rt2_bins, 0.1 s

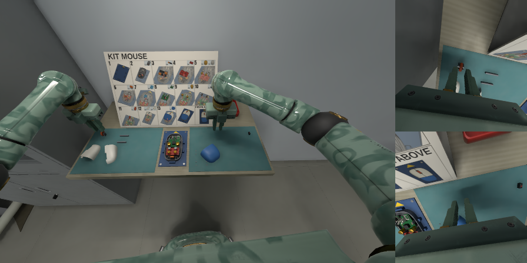R 534 -135 52, 0 1 -100, -7 -100 -1, 16. L 583 382 50, -1 0 -100, -9 -100 0, 17. Base. Head -6 51. Camera 166 -8 487, 63 -7 -77, -11 -99 0

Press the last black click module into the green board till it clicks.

0 128 106 127 128 128 128 218 128 128 128 128 128 128 215 128 128 128 128 128
